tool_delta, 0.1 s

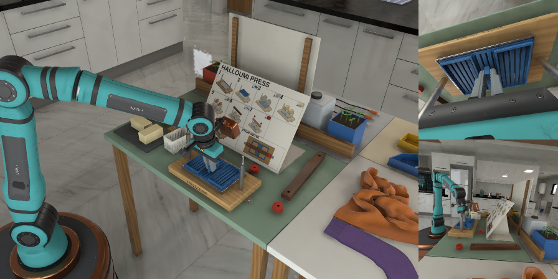R 6 846 1011, 14 98 15, -73 0 68, 11. Camera 913, 0 59 81, 100 0 0

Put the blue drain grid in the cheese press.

R501500506500500500489
